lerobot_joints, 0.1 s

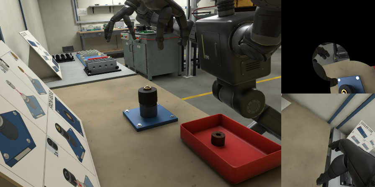R joints 122 41 -76 113 -98 98 -110, 470 -132 213, 0 0 -100, 100 0 0, 96, tips 15 -12 123, 21 106 124, 4 106 125, -13 107 122, -28 104 102. L joints -37 130 68 94 156 -111 -99, 358 245 221, -1 0 -100, 87 49 -1, 72, tips 15 -3 124, 23 -91 126, 6 -91 125, -10 -40 66, -22 -39 59. Torso joints 187. Camera 545 820 295, -14 -93 -34, -98 17 -7
{"right_j1.pos": 122.2, "right_j2.pos": 40.9, "right_j3.pos": -76.3, "right_j4.pos": 113.0, "right_j5.pos": -97.8, "right_j6.pos": 98.3, "right_j7.pos": -109.7, "right_grip.pos": 100, "right_thumb_x.pos": 15.0, "right_thumb_y.pos": -12.0, "right_thumb_z.pos": 123.1, "right_index_x.pos": 21.1, "right_index_y.pos": 105.6, "right_index_z.pos": 124.2, "right_middle_x.pos": 4.0, "right_middle_y.pos": 106.3, "right_middle_z.pos": 125.3, "right_ring_x.pos": -12.5, "right_ring_y.pos": 106.7, "right_ring_z.pos": 121.6, "right_little_x.pos": -28.2, "right_little_y.pos": 104.3, "right_little_z.pos": 102.2, "left_j1.pos": -36.7, "left_j2.pos": 130.1, "left_j3.pos": 67.6, "left_j4.pos": 93.7, "left_j5.pos": 155.6, "left_j6.pos": -110.9, "left_j7.pos": -99.2, "left_grip.pos": 75, "left_thumb_x.pos": 15.3, "left_thumb_y.pos": -3.1, "left_thumb_z.pos": 124.3, "left_index_x.pos": 23.2, "left_index_y.pos": -90.5, "left_index_z.pos": 125.8, "left_middle_x.pos": 6.3, "left_middle_y.pos": -90.6, "left_middle_z.pos": 125.4, "left_ring_x.pos": -10.3, "left_ring_y.pos": -40.4, "left_ring_z.pos": 66.1, "left_little_x.pos": -21.8, "left_little_y.pos": -39.0, "left_little_z.pos": 59.5, "t1.pos": 186.5}

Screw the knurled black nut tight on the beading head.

{"done": true}
